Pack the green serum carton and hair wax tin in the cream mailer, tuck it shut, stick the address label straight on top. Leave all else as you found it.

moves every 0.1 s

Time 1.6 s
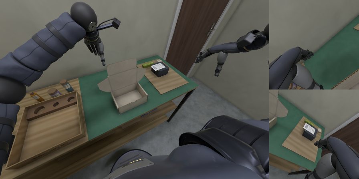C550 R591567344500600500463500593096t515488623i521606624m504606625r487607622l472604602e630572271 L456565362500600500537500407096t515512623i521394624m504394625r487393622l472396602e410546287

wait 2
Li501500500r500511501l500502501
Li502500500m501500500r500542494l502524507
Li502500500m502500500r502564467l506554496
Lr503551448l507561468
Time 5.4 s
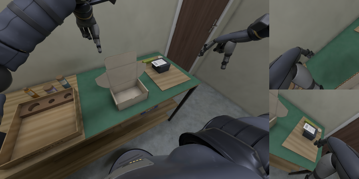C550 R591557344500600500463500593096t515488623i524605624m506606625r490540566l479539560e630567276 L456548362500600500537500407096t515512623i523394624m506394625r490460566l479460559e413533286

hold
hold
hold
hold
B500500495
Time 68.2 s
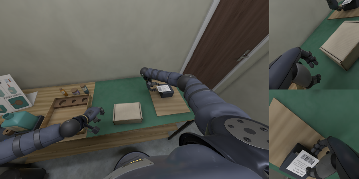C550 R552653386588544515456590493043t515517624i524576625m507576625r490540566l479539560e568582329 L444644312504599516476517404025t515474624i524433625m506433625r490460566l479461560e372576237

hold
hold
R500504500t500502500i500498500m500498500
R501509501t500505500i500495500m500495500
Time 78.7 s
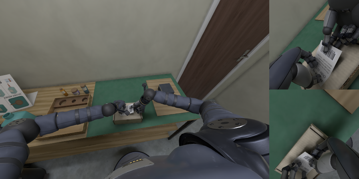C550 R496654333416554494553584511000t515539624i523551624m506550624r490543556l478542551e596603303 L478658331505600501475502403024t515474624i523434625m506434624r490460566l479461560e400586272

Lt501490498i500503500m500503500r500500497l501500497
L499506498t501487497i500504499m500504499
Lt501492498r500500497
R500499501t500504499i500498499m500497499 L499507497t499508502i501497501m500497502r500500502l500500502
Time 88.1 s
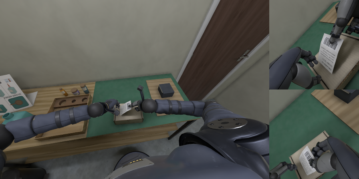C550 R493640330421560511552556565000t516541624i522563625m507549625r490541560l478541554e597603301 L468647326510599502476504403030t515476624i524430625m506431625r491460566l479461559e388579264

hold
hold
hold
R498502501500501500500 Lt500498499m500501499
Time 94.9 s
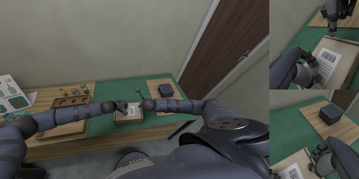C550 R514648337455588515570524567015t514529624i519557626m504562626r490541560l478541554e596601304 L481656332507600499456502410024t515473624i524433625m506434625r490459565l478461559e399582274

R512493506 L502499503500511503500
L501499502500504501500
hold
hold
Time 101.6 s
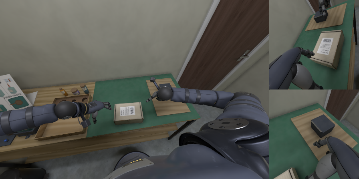C550 R534638346455588515570524567096t515488623i524603625m507607625r490541566l478539560e614581300 L452631310504600499438501422096t515512623i524394624m506394625r490459566l478460559e373553250

hold
hold
hold
hold
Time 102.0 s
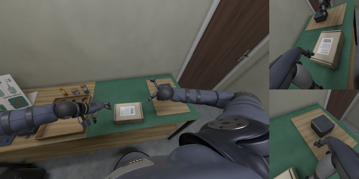C550 R534638346455588515570524567096t515488623i524603625m507607625r490541566l478539560e615581300 L452631310504600499438501422096t515512623i524394624m506394625r490459566l478460559e373553250

hold
hold
hold
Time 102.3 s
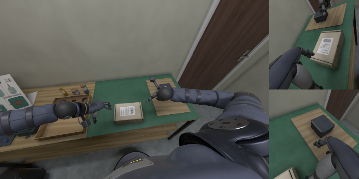C550 R534638346455588515570524567096t515488623i524603625m507607625r490541566l478539560e615581300 L452631310504600499438501422096t515512623i524394624m506394625r490459566l478460559e373553250

hold
hold
hold
hold
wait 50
done
